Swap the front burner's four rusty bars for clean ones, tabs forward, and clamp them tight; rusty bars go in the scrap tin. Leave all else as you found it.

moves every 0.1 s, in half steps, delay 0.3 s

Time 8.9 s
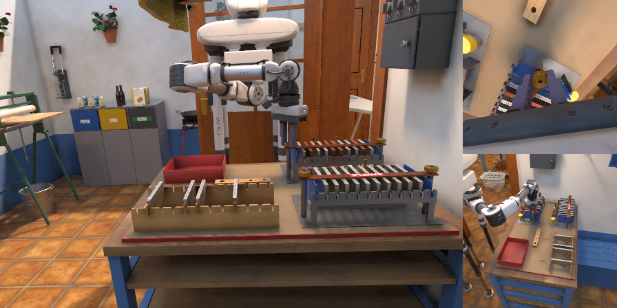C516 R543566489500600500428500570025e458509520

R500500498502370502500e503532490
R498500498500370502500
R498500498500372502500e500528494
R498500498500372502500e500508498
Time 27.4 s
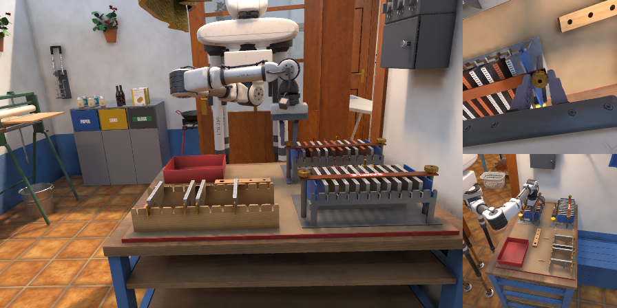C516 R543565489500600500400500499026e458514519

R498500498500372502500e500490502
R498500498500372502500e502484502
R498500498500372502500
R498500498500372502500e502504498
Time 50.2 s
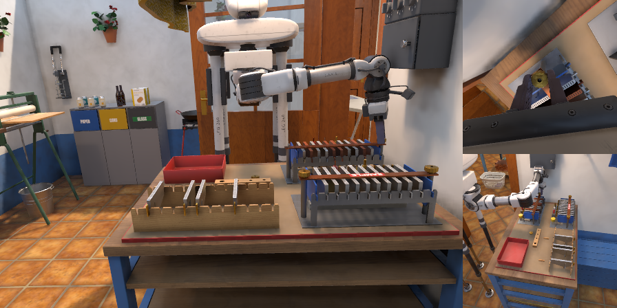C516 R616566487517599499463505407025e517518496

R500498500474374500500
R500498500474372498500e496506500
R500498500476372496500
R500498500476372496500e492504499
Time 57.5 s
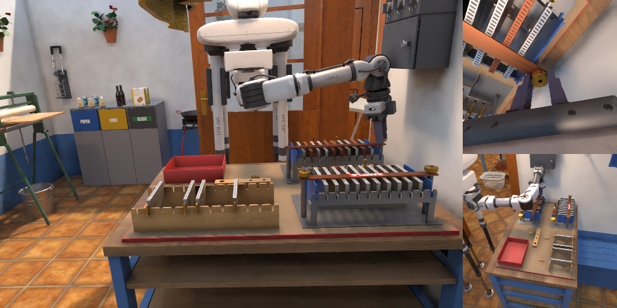C516 R616565487516599499559491580025e518524495

R502500502508548500500e502494500
R502500500516594499500e496490502
R500500500520620497500
R498502500520626499500e498496500
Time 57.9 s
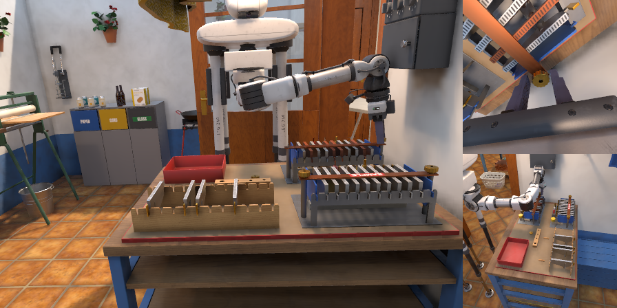C516 R616565487516599499549493587035e518525495

R500498500520626499500e500492500
R500500500520628499500e500490500
R500502500522628497500e496490502
R500498498522626497500
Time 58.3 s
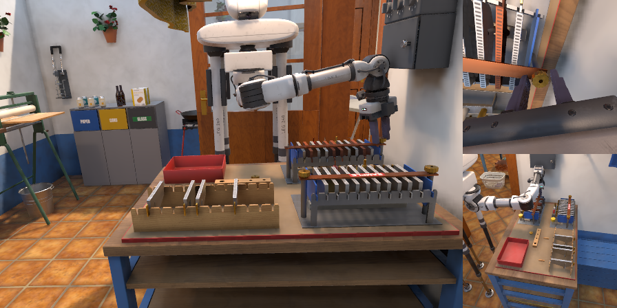C516 R616565487517599499594485531035e518523495

R500500500522626499500
R500500500520626499500e498488502
R500500500520628499500
R500500500520628499500e496486502
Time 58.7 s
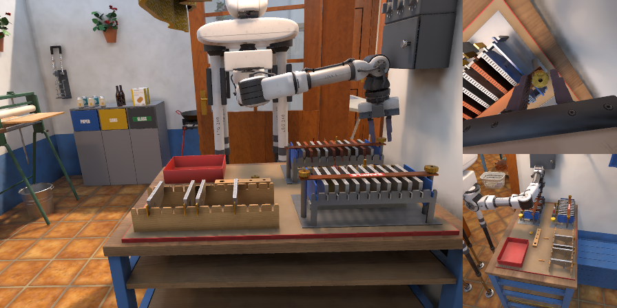C516 R616565487517599499583486446035e517521495

R500500500522626497500
R500500500522626497500e496484502
R500500500522626499500
R500498500520626499500
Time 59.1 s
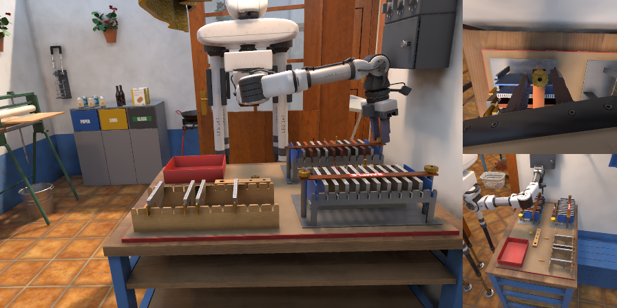C516 R616565487516599499510497401035e517519495

R500502500520626499500e500486502
R500500500520628499500
R500500500522628497500e498480504
R500500502522626497500
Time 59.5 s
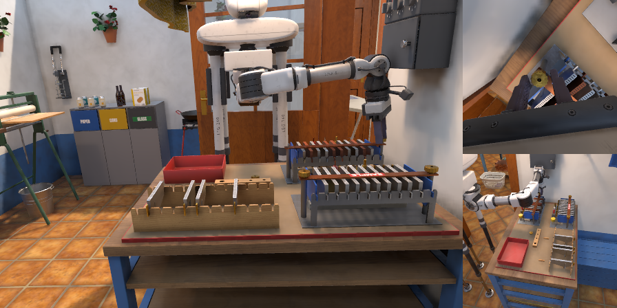C516 R616565487516599499431511429035e517517496

R500500500520626499500e498482504
R500500500520626499500
R500500500520628499500e502480504
R500500500520620497465e496476506
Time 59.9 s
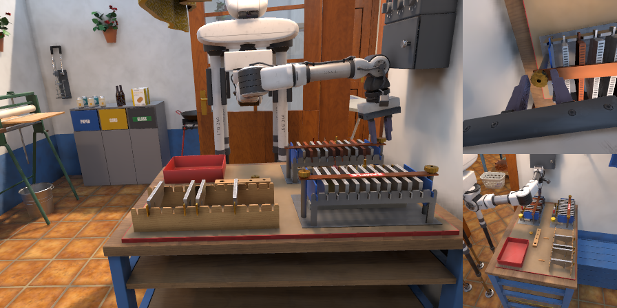C516 R616565487517599499402517510035e516514496

R500498500512578499500
R500500500506532498500
hold
R500502500500500500500
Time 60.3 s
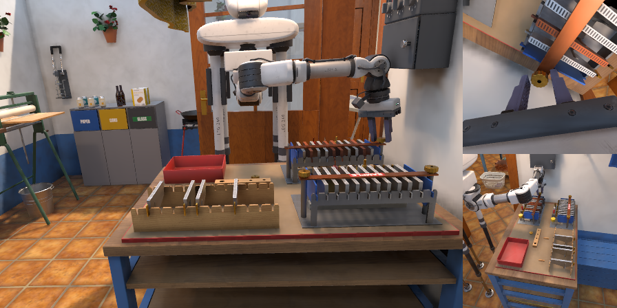C516 R616565487516599499445510583035e517510497

hold
hold
hold
R500502500492450499500
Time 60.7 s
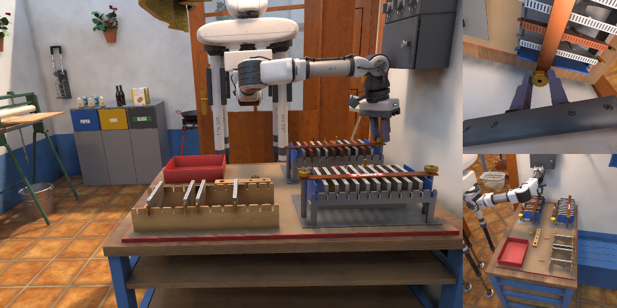C516 R616565487517599500458507590027e516509497

R500502500484402501500e498518496
R500502500478374501500
R500502500478372499500e498518496
R500500500478372499500
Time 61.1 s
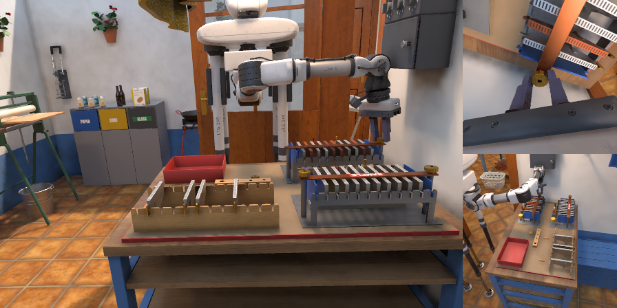C516 R616565487516599500440510580027e517510497

R500500500478372499500e494514498
R500500500478372499500
R500500500478372501500e496514498
R498500500478372501500
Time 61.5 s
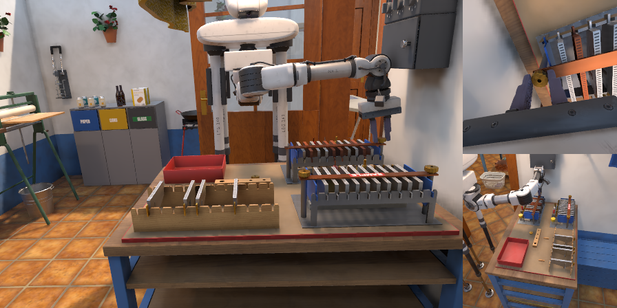C516 R616565487516599500401516504026e517513496

R498500500480372501500e496514498
R498500500480374501500
R498500500480374501500e500512498
R498500500480374503500
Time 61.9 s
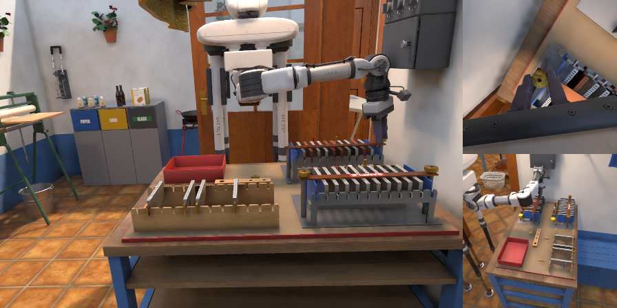C516 R616565487516599499436510424026e517517496

R498500500478372503500e504510498
R498500500476372500500
R500500500474374500500e498504500
R500498500474374498500
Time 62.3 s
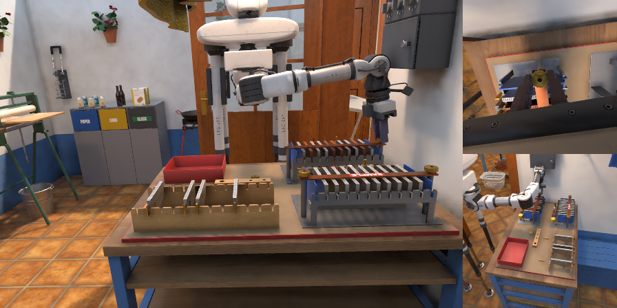C516 R616565487516599501517498402025e517520495

R500498500476372498500e500502500
R500498500478372499500
R498498500476372498500e494504500
R498498502478374499500
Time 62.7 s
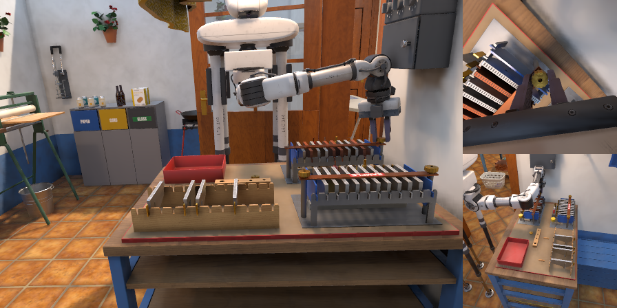C516 R616565487516599500586486452026e518522495

R498498502478374499500e494504500
R498498502478374501500
R498498502480380501510e498502500
R498498500488420501509
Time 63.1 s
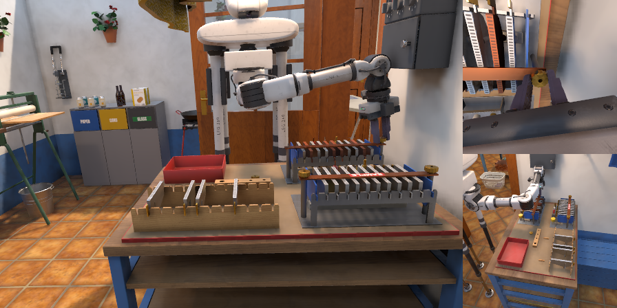C516 R616565487516599500592485538026e518523495

hold
hold
R500500502502508500500
R500500500508548499500
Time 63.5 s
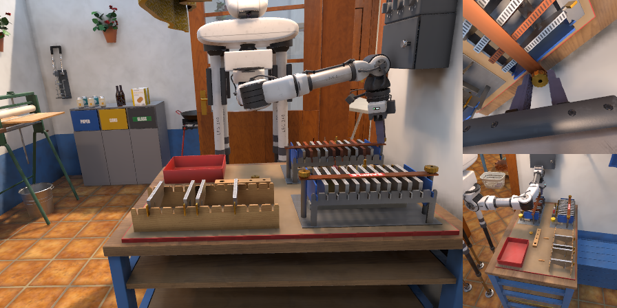C516 R616565487516599499547493588034e518524495

R500500500516594499500e500498500
R500500500520622499500
R502500500520626499500e498486502
R502500500520626499500
